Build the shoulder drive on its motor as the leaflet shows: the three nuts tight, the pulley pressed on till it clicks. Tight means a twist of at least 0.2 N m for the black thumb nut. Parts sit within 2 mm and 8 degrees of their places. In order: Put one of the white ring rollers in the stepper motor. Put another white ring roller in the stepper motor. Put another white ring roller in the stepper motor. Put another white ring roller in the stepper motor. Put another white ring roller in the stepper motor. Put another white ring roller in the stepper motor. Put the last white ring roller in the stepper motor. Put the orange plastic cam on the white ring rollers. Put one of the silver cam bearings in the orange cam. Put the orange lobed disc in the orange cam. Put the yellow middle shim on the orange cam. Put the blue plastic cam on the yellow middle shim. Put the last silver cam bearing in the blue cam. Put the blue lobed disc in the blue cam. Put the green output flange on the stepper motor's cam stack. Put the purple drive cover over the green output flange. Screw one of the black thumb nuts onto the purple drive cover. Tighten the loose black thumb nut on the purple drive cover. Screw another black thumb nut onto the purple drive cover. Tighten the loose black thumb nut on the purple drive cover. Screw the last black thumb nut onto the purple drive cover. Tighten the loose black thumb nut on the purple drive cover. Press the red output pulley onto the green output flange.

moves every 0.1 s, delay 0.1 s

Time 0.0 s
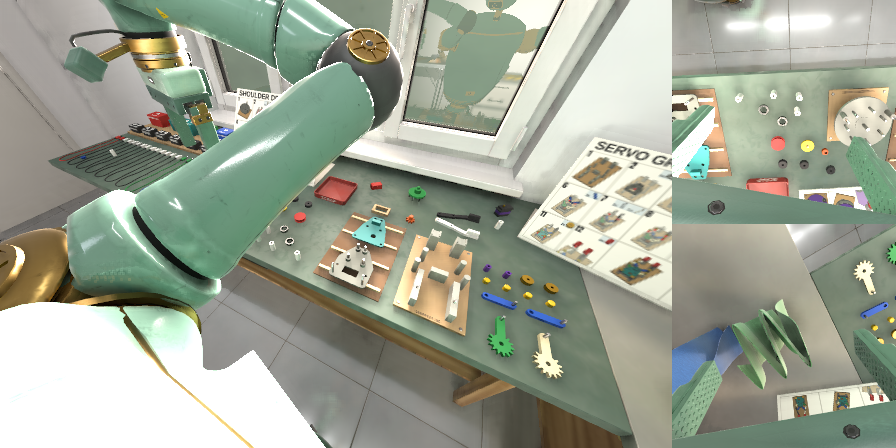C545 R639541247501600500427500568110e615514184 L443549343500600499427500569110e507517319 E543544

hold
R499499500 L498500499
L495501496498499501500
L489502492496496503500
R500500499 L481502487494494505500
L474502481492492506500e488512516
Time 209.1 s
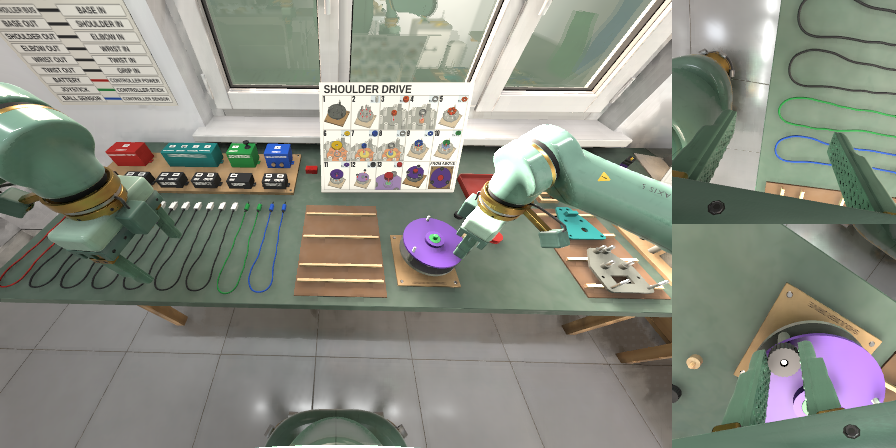C552 R568602314500600500415500447025e624556269 L427585300500600500510500599077e368535257 E500551

R498499500500512500500
R498499500500504500500
hold
hold
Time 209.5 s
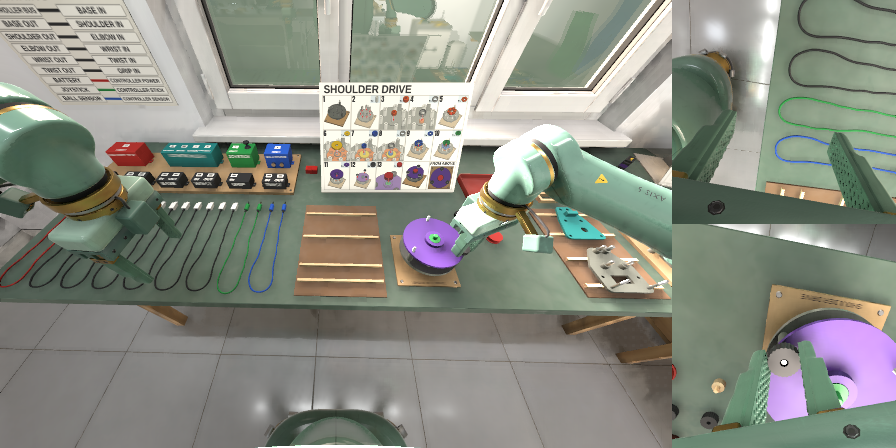C552 R568602314500600500407500464025e624557269 L427585300500600500510500599077e368535258 E500551

R498499500500499500515
R498499500500499500506
hold
hold
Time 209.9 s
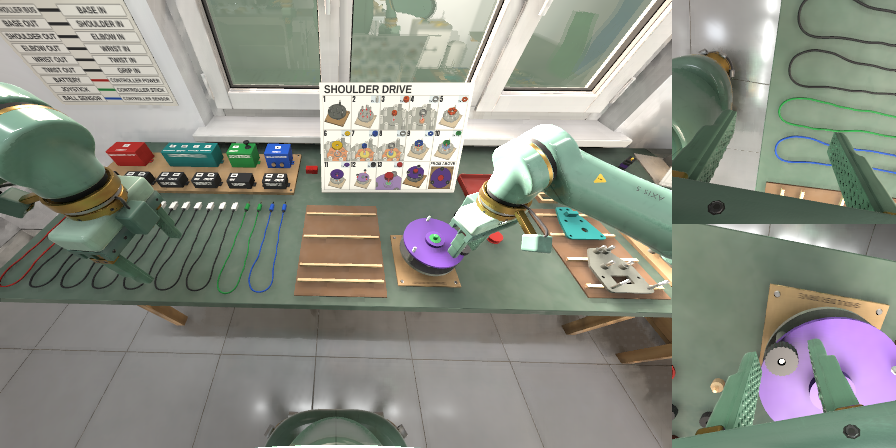C552 R568602314500600500407500463031e624557270 L427585300500600500510500599077e368535258 E500551

R500499499500487500500
R500499499500466501500
R501499500500452501500
R501500500500448500500
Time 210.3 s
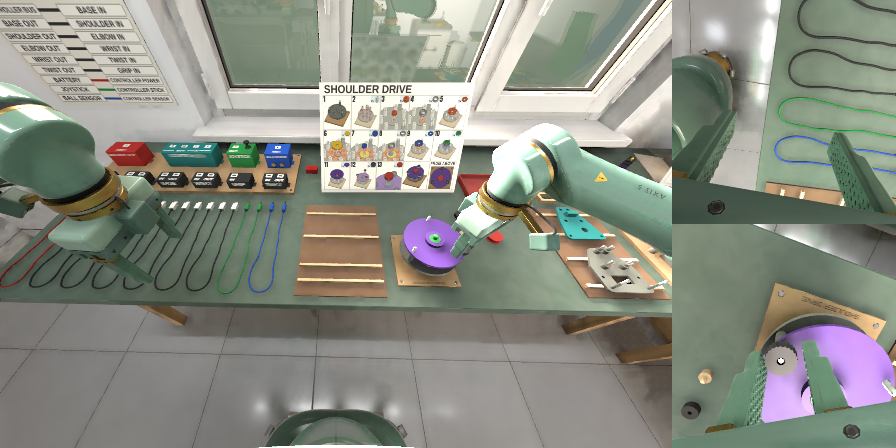C552 R568602314500600500425500434031e624555270 L427585300500600500510500599077e368535258 E500551

R500500499500448500500
R500499499500448501500
R500499499500447501500
R500499500501448501500
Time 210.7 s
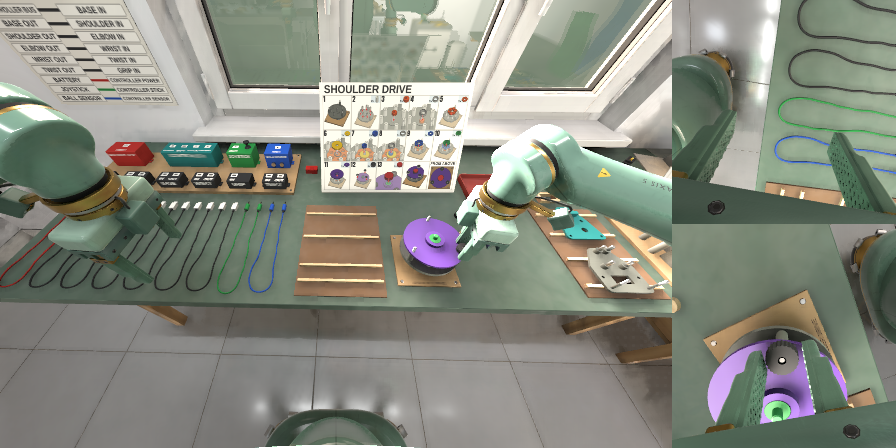C552 R568602314500600500496500400031e625551270 L427585300500600500510500599077e368535258 E500551

R500499500501448501500
R500499499500448500500
R500500499500448500500
R500500500500448501500
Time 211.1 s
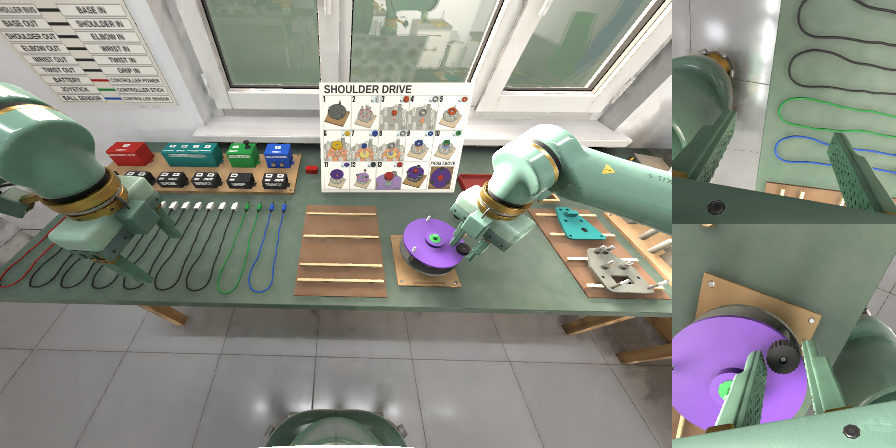C552 R568602314500600500562500421031e625548270 L427585300500600500510500599077e368535258 E500551

R501499500500448501500
R500499499500448500500
R500499499500448500500
R500499500500447501500
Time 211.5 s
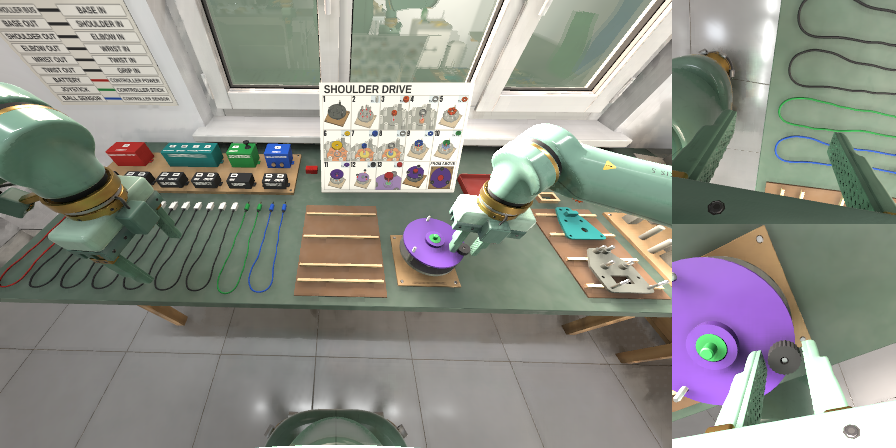C552 R568602314500600500600500500031e625544271 L427585300500600500510500599077e368535258 E500551

R501500500500447501500e501490500
R500500500500448501500
R500499500500449501500
R500499499500447501500
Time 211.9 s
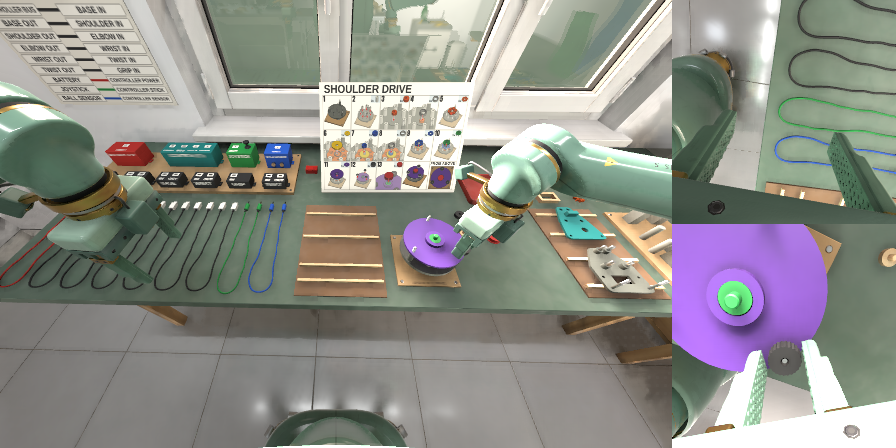C552 R568602314500600500569500572031e625540271 L427585300500600500510500599077e368535257 E500551

R500499499501447501500
R500499499500447500500
R500500500500448500500
R500499500500448501500
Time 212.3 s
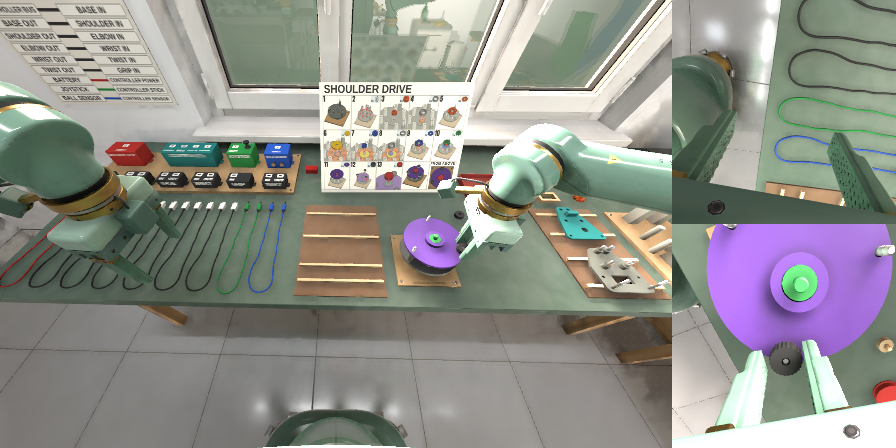C552 R568601314500600500495500600031e625537271 L427585300500600500510500599077e368535258 E500551

R500499499500448501500
R500499500500448500500
R501500500500455500500
R501501499500469500500e498493501
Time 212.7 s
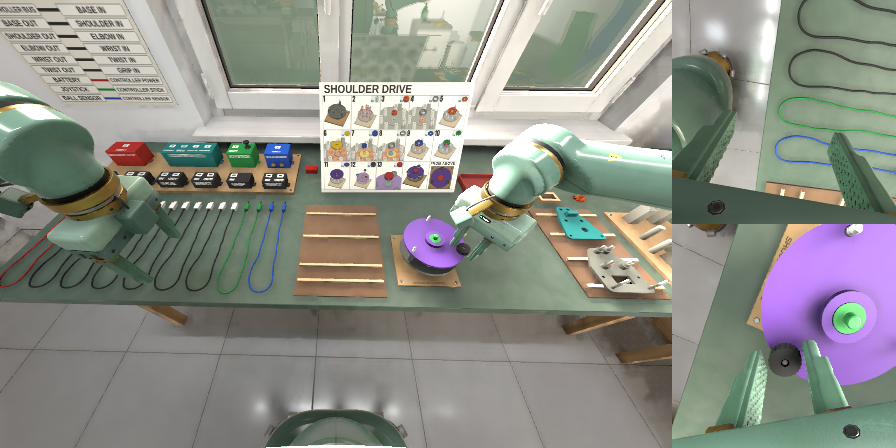C552 R568601314500600500426500567031e625535271 L427585300500600500510500599077e368535258 E500551

R500500499500483500500
hold
R500500500500499500500
hold
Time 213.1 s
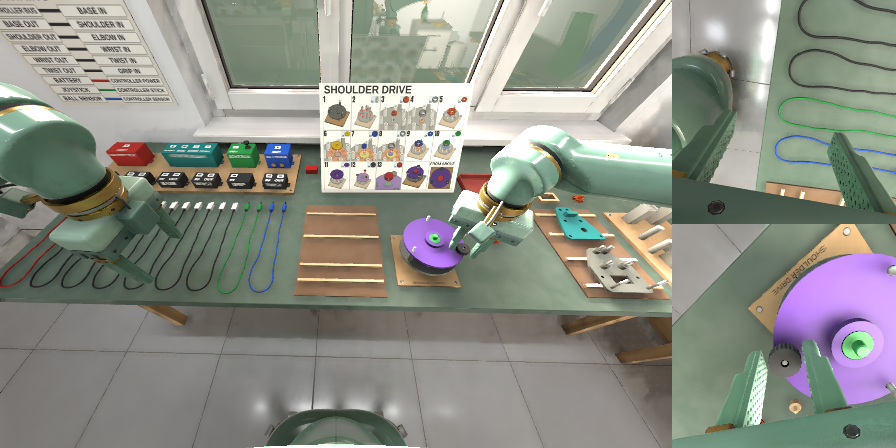C552 R568602314500600500413500549031e625534271 L427585300500600500510500599077e368535258 E500551

R500499499500500500469
R500499499
hold
hold
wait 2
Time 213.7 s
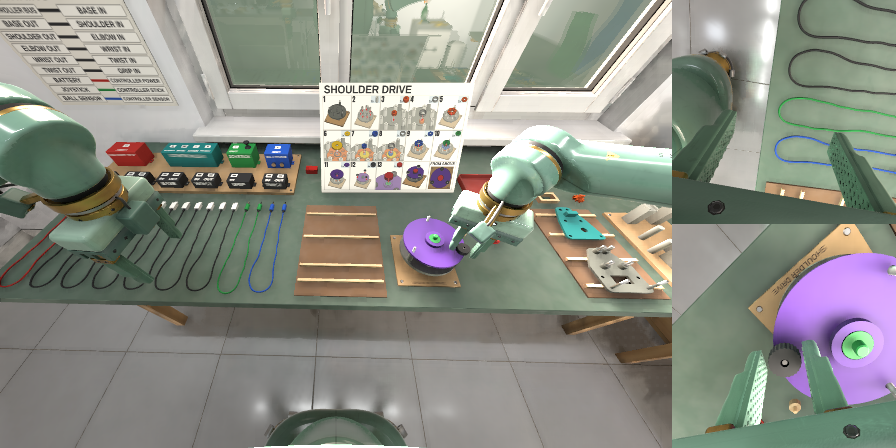C552 R568602314500600500413500549025e625534271 L427585300500600500510500599077e368535258 E500551

hold
hold
R500500499500512500500
R500500499500534500500
R500500499500549500500
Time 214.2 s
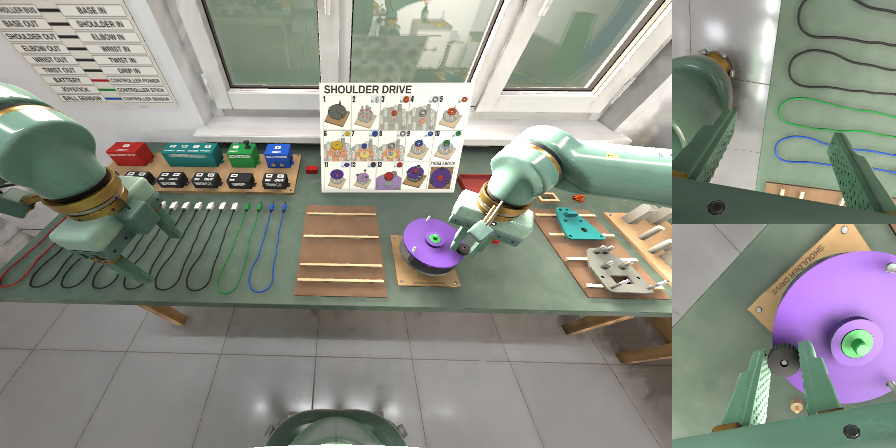C552 R568602314500600500421500561025e625535271 L427585300500600500510500599077e368535258 E500551

R501500499500553500500
R501500499500553499500
R501500499500553499500
R501499499500553499500
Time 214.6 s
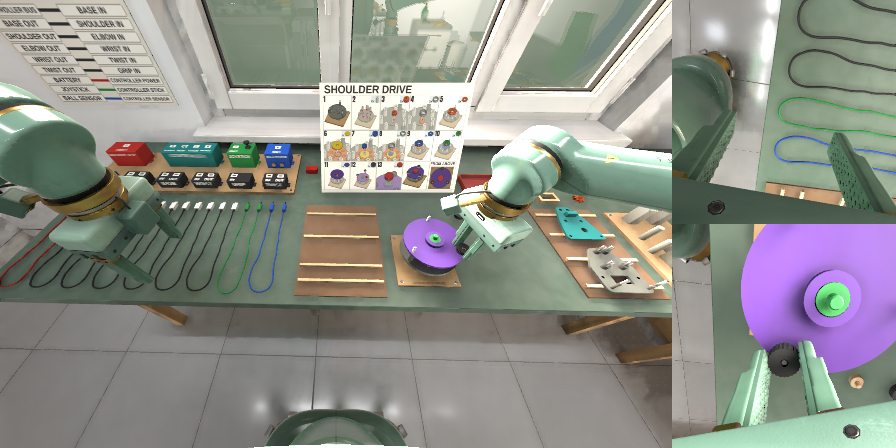C552 R568602314500600500489500599025e625538271 L427585300500600500510500599077e368535258 E500551

R501499498500554499500
R501499498500554499500
R500499498500553499500
R500499498500553499500
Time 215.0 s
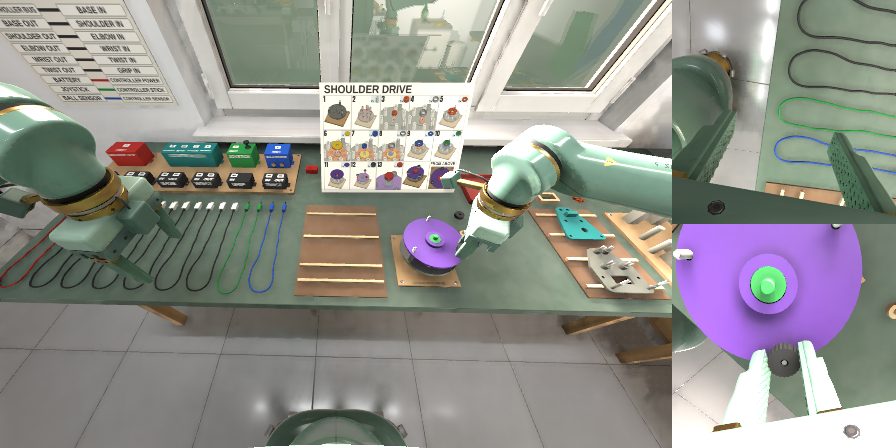C552 R568602314500600500565500576025e626541270 L427585300500600500510500599077e368535257 E500551

R500499498500553500500e501504499
R500499498500553500500
R500499497499553499500
R500499497499554499500
